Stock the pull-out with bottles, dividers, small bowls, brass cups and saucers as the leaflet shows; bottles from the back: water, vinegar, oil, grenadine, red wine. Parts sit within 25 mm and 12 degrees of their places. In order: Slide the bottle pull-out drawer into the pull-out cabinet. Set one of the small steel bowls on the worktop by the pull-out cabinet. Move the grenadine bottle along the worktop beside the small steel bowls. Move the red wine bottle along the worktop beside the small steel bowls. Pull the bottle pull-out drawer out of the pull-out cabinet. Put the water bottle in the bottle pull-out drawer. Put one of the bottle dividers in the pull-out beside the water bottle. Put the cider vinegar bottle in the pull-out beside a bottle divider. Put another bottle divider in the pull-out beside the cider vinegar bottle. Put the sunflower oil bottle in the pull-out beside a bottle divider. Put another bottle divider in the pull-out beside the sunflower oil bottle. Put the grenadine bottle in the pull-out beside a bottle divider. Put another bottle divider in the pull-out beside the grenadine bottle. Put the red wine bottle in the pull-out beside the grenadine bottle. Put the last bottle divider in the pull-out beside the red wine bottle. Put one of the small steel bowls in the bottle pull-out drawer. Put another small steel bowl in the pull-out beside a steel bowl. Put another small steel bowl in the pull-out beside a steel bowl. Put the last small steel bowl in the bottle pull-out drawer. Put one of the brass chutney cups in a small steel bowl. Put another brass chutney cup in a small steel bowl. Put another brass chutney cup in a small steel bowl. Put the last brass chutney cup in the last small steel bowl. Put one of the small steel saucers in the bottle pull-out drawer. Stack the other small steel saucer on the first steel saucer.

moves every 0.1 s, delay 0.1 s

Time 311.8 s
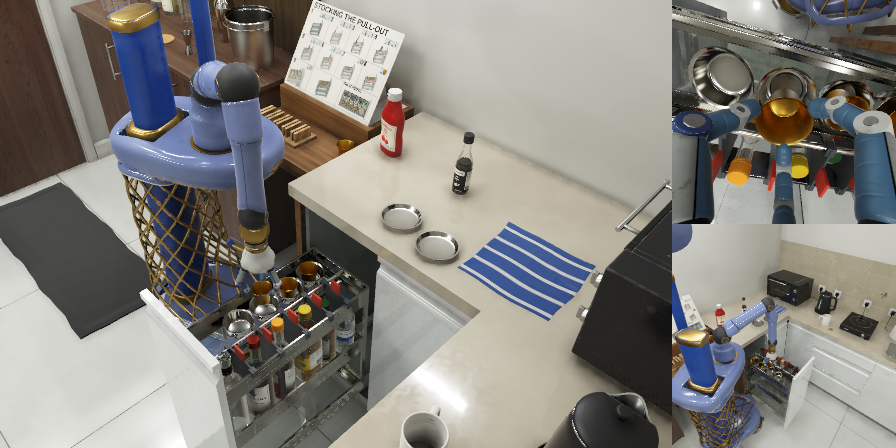C540 R448793528500600500588500547052t500466646i530517646m470517646e446650540

R501521501
R500521501
R500519500
R500515500
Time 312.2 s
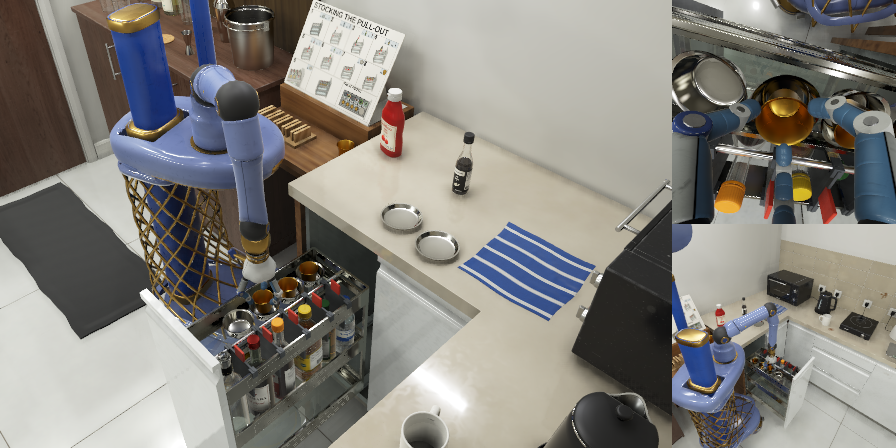C540 R449801529500600500588500547052t500466646i530517646m470517646e446657537

R500507501
R500501501
hold
hold
Rt500503499i497497499m503498499
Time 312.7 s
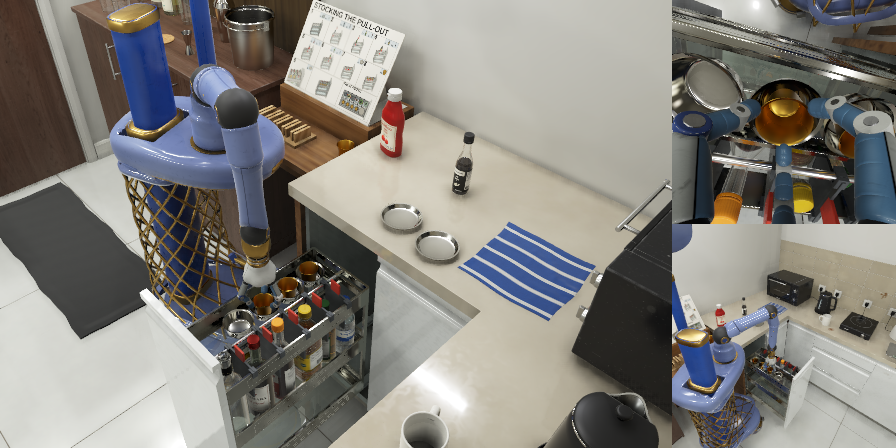C540 R449804529500600500588500547052t500466646i530517646m470517646e445661536

Rt500501500i499500500m501500500
Rt500499500i501501500m499500500
Rt500498500i501501500m499501500
Rt500498500i502501500m498501500
Rt500497500i503501500m498501500
Rt500492500i507504500m493504500
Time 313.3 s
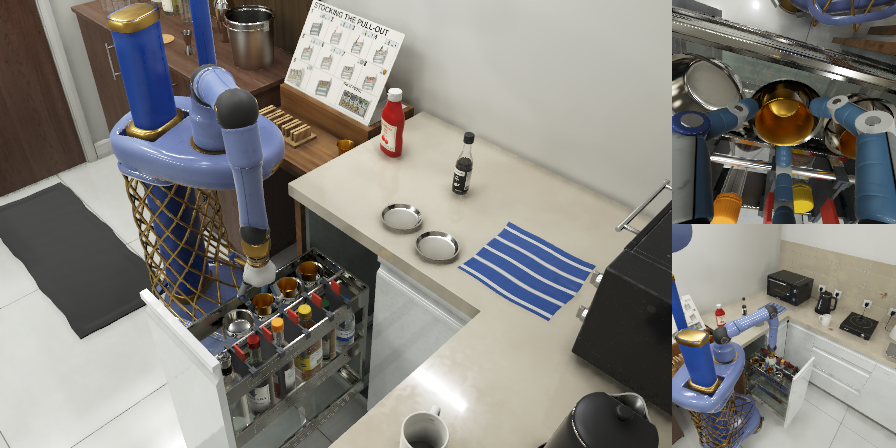C540 R449804529500600500588500547057t500464646i532518646m468518646e445661536

Rt500492500
hold
hold
Rm499501500
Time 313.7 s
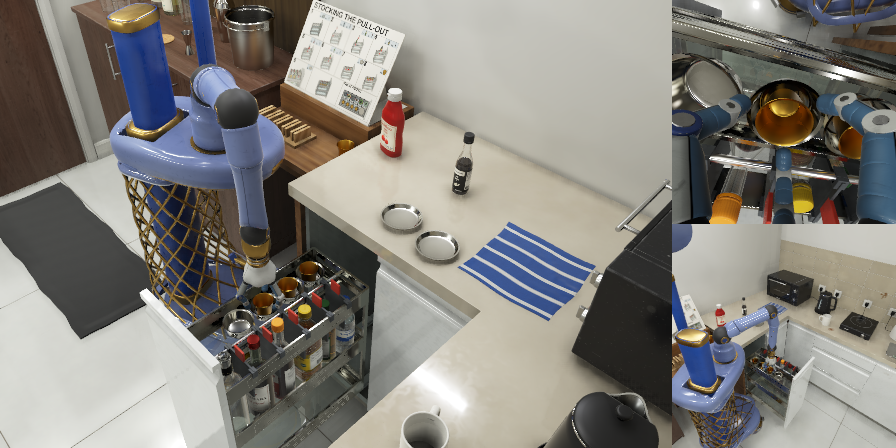C540 R449804529500600500588500547072t500456646i538522646m462522646e445661536

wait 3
R500495500
R500489500
R501478501
R502468502
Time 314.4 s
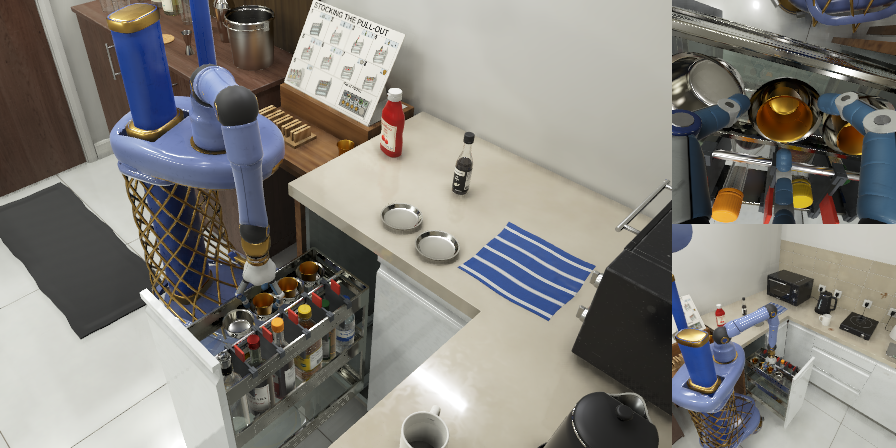C540 R449801529500600500588500547073t500455646i539522646m461522646e445656538

R506461507
R510457512501499501500
R516456519501498501500e521459537
R521456524500498500500e523461543
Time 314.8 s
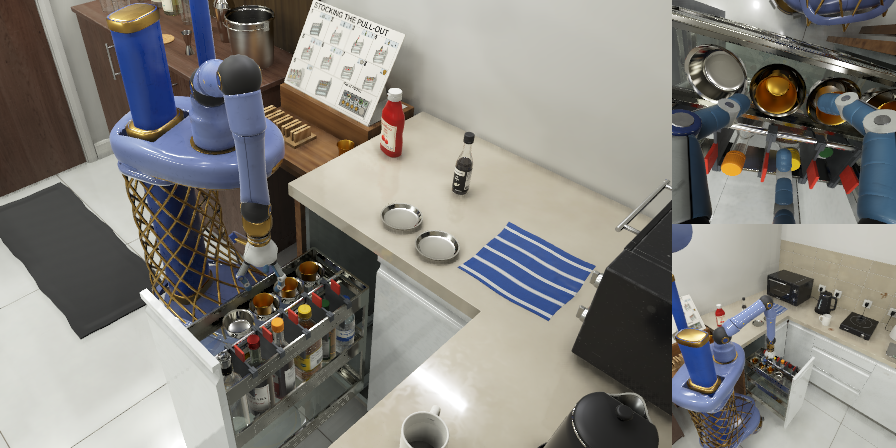C540 R451785532500600500588500548073t500455646i539522646m461522646e448643545

R523457527500498500500e522463549
R523458527501497500500
R523458528
R524457528501498501500
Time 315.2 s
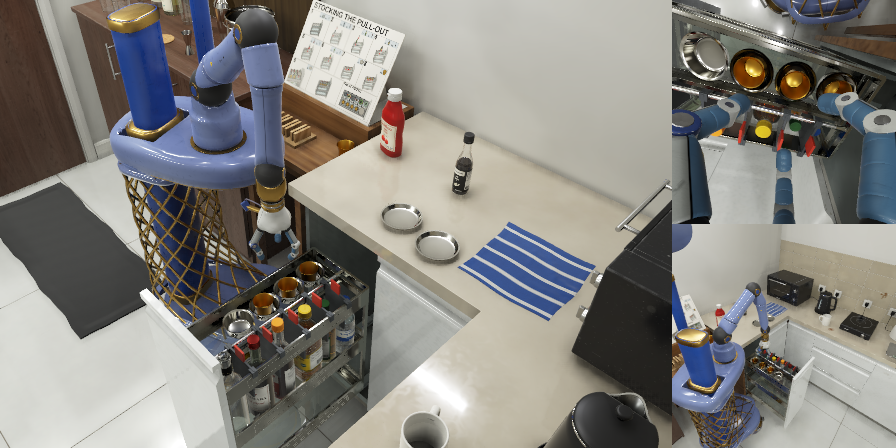C540 R461766543501600500586500551073t500455646i539522646m461522646e456626566

R524458528500498501500
R524459529500497500500
R523464532501497500500
R522471537501497501500
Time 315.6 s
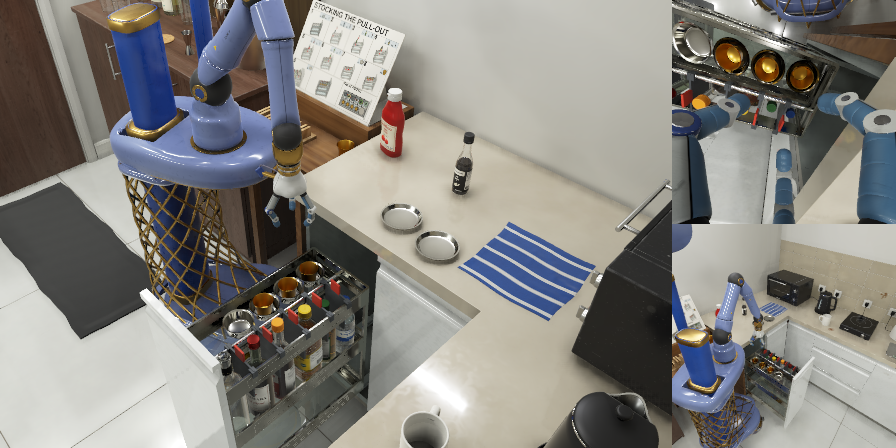C540 R471748555501600499584500554073t500455646i539522646m461522646e457613590

R521480543500496501500
R519488548500495501500e490492532
R518493551501495500500e492495528
R517495553501495500500
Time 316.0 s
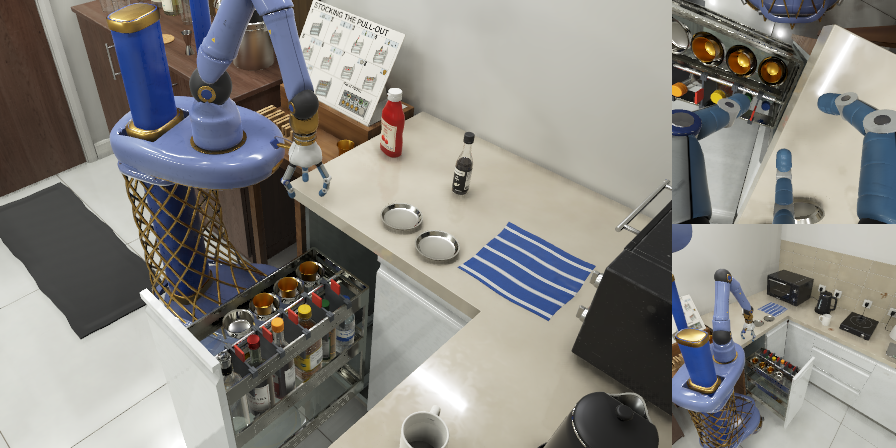C540 R480738573500600499581500558073t500455646i539522646m461522646e451608607

R517495553501495500500
R517495553501495500500
R517497553501495500500
R517499553501496500500
